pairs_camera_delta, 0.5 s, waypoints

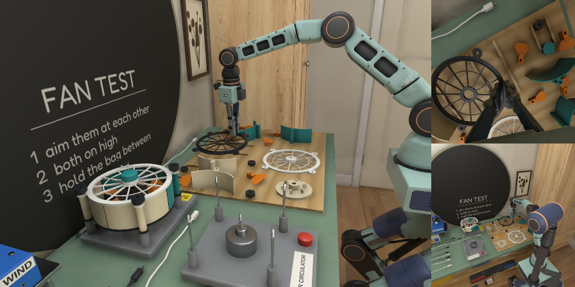R 73 -54 1116, 8 91 42, 54 -39 74, 11. Base. Camera 442, -6 -93 -36

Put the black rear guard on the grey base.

position x=+1 y=-35 z=-138 rotation rx=-0.9 ry=+0.5 rz=+0.2 grip=-11 | base forward=+0 left=+0 turn_left=+0.0
